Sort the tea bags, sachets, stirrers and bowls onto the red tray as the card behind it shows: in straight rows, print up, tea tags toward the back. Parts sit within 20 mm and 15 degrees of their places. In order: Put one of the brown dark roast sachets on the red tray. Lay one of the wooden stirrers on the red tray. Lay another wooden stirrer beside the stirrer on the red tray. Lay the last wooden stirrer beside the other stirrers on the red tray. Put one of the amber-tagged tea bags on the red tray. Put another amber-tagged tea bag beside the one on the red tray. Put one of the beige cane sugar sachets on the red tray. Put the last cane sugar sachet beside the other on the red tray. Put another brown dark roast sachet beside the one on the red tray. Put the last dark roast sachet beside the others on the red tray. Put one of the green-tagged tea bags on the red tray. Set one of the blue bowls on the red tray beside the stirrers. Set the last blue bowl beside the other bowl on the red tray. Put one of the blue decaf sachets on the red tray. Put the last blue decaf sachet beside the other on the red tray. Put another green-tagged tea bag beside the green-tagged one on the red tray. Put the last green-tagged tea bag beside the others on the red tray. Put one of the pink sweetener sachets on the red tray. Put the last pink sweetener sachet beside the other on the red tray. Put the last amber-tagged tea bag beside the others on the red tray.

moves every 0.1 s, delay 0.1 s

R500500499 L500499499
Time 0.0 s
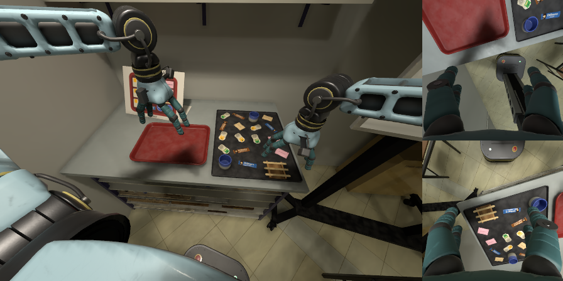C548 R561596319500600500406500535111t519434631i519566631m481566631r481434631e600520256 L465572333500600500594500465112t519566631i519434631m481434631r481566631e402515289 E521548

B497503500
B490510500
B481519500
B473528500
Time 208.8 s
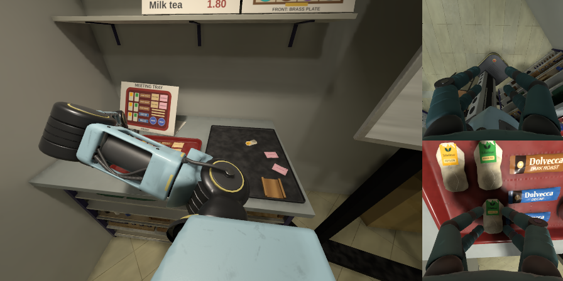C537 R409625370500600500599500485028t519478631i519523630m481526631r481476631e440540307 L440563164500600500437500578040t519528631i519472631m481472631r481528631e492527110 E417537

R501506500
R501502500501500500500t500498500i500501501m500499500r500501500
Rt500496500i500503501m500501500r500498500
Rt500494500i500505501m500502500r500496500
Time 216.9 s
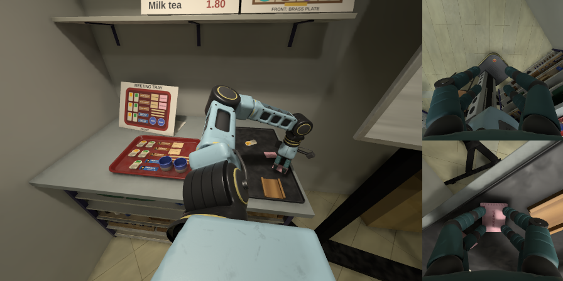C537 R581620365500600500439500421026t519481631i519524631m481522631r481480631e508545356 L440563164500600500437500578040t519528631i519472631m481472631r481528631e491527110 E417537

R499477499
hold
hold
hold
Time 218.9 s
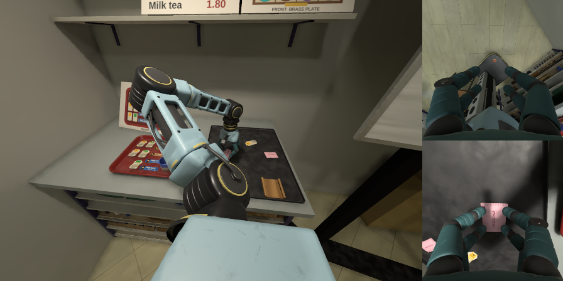C537 R513616383501600500417501556026t519482631i519524631m481523631r481481631e462531336 L440563164500600499437500578040t519528631i519472631m481472631r481528631e491527110 E417537

R441499516501546501500
R439500516501546501500
R438500516501546501500
R438501516501544502500
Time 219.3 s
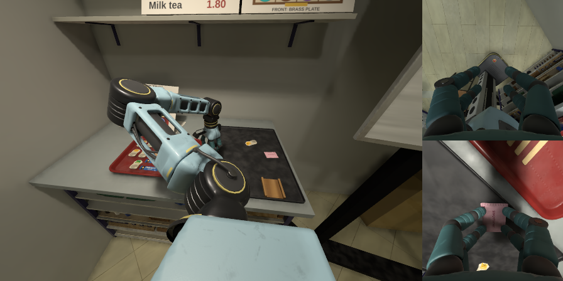C537 R492616388502600500459501591026t519482631i519524631m481523631r481481631e452536329 L440563164500600500437500578040t519528631i519472631m481472631r481528631e491527110 E417537

R440503516501541502500
R445507515500535502500
R453511513500529501500
R466517509500521501500
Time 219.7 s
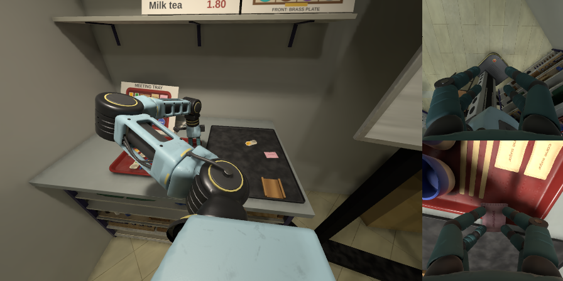C537 R474619393501600499498501600026t519482631i519524631m481523631r481481631e447542325 L440563164500600500437500578040t519528631i519472631m481472631r481528631e491527110 E417537

R478520506501513501500
R489519503501507501500
R496515502
R500509500
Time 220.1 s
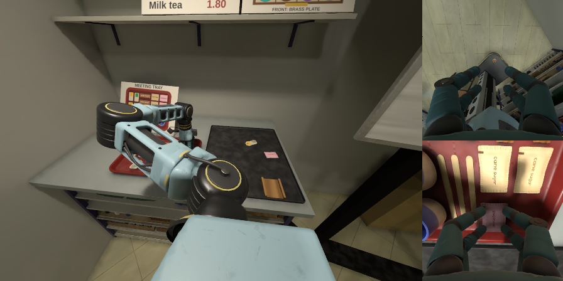C537 R470625394501600500507500600026t519482631i519524631m481523631r481481631e446546325 L440563164500600500437500578040t519528631i519472631m481472631r481528631e492527110 E417537

R501505500
Rt500501499i500497499m500495498r500503498
Rt500496500i500499500m500500499r500497499
Rt500493500i500502500m500503500r500494500
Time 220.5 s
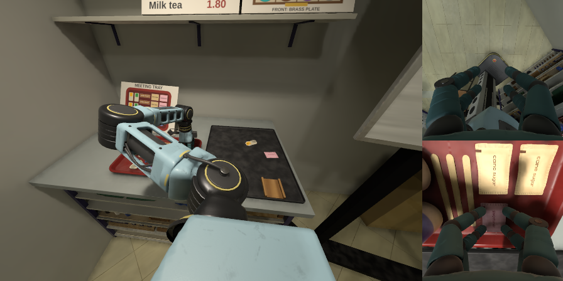C537 R470626394501600500507500600027t519480631i519523630m481522631r481479631e446547325 L440563164500600500437500578040t519528631i519472631m481472631r481528631e491527110 E417537

Rt500492500m500504500r500493500
Ri500503501
Rr500497500
Rt500500501
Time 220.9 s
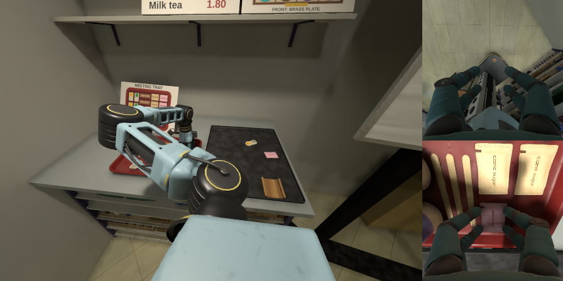C537 R470626394500600500507500600036t519473631i519526631m481526631r481474631e446547325 L440563164500600500437500578040t519528631i519472631m481472631r481528631e491527110 E417537

Rt500501500
hold
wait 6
R503488500t500497500i500503499m500503500r500497500
R509477499
